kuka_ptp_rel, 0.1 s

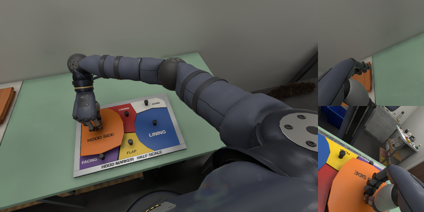R joints 70 9 -77 60 109 -99 -101, 479 -1 49, -9 2 -100, -89 45 9, 6, tips 15 35 124, 24 55 125, 6 55 125, -10 43 56, -22 41 51. L joints 80 41 -60 97 56 -89 47, 620 201 254, 0 0 -100, -100 0 0, 96, tips 15 12 123, 21 -106 124, 4 -106 125, -13 -107 122, -28 -104 102. Torso joints 640. Camera 112 -39 563, 50 -32 -81, -53 -85 0

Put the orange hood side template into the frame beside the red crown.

R: PTP_REL {A1 -0.18, A2 -0.17, A3 -0.08, A4 -0.46, A5 -0.21, A6 0.08, A7 -0.39}
R: GRIP(0.0)
